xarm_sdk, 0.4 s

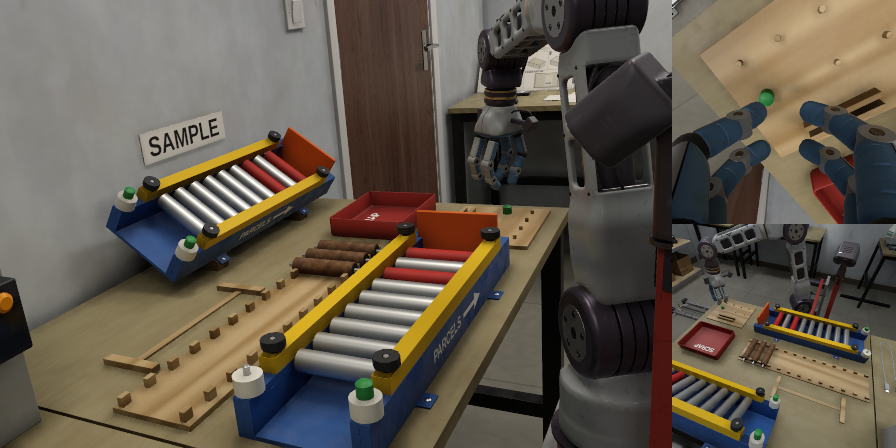R 564 -396 86, 8 -3 -100, 47 88 1, 26, tips 19 -21 147, 18 21 146, -18 21 146, -18 -20 147. Camera 205 887 434, 48 -83 -30, -88 -47 -10
arm.set_servo_cartesian([564.0, -396.1, 85.6, 179.6, 4.8, 151.7])
arm.set_gripper_position(176)
arm.move_thumb(18.7, -21.1, 146.9)
arm.move_index(18.4, 21.0, 146.4)
arm.move_middle(-18.4, 20.8, 146.4)
arm.move_ring(-18.4, -20.3, 146.7)

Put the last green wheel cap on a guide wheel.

arm.set_servo_cartesian([565.0, -417.6, 66.1, 179.9, 5.4, 151.6])
arm.move_thumb(18.8, -20.4, 146.2)
arm.move_index(18.4, 20.5, 146.4)
arm.move_middle(-18.4, 20.5, 146.3)
arm.move_ring(-18.4, -20.6, 146.1)
